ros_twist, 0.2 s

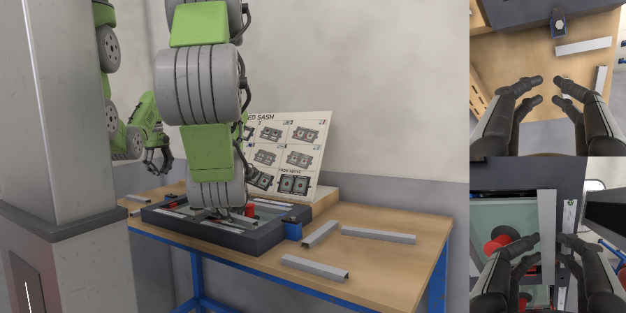R 291 -23 66, -4 5 -100, -100 0 4, 19, tips 19 -17 146, 18 18 146, -18 17 146, -18 -17 146. L 412 428 121, 1 0 -100, -98 20 -1, 15, tips 18 16 147, 18 -15 147, -18 -16 147, -18 15 146. Base. Camera -318 -579 351, 75 64 -16, 64 -76 -7

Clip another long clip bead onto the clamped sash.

right_twist: {linear: {x: 0.007, y: 0.001, z: -0.027}, angular: {x: 0.02, y: 0.29, z: 0.03}}
right_gripper: {position: 0.004}
right_thumb: {thumb_x: 0.000, thumb_y: 0.000, thumb_z: 0.000}
right_index: {index_x: 0.000, index_y: 0.000, index_z: 0.000}
right_middle: {middle_x: 0.000, middle_y: 0.000, middle_z: 0.000}
right_ring: {ring_x: 0.000, ring_y: 0.000, ring_z: 0.000}
left_twist: {linear: {x: 0.000, y: 0.000, z: 0.000}, angular: {x: 0.00, y: 0.00, z: 0.00}}
left_gripper: {position: 0.015}
left_thumb: {thumb_x: 0.000, thumb_y: 0.000, thumb_z: 0.000}
left_index: {index_x: 0.000, index_y: 0.000, index_z: 0.000}
left_middle: {middle_x: 0.000, middle_y: 0.000, middle_z: 0.000}
left_ring: {ring_x: 0.000, ring_y: 0.000, ring_z: 0.000}
cmd_vel: {linear: {x: 0.000, y: 0.000}, angular: {z: 0.00}}
